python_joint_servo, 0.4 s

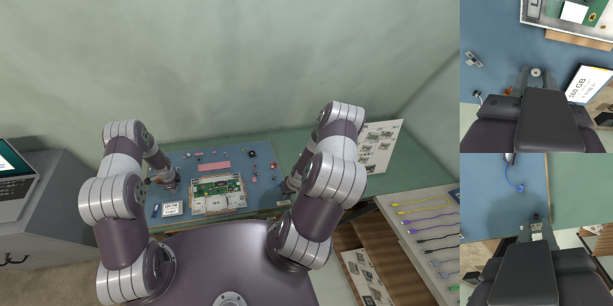R joints 32 35 40 110 -1 -4 -31, 288 -332 53, 0 0 -100, 0 -100 0, 24. L joints 2 48 32 89 0 11 -93, 425 203 28, -1 0 -100, -100 1 1, 32. Torso joints 827. Base. Camera 15 -12 853, 57 -9 -81, -16 -99 0
right.servo_j([0.563, 0.609, 0.694, 1.913, -0.025, -0.074, -0.537])
right.gripper.move(0.024)
left.servo_j([0.039, 0.832, 0.560, 1.560, 0.005, 0.192, -1.621])
left.gripper.move(0.032)
torso.move(0.827)
base.move(0.000, 0.000, 0.000)

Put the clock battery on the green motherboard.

left.servo_j([0.039, 0.838, 0.563, 1.556, 0.005, 0.186, -1.620])
